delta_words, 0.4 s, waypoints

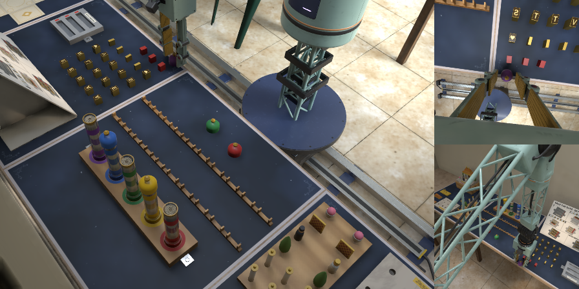R -90 857 1005, 1 100 0, -66 0 75, 54. Base. Camera 896, 4 79 61, 100 -5 0

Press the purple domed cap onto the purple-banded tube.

R down 9 tipaway 0 B500500500
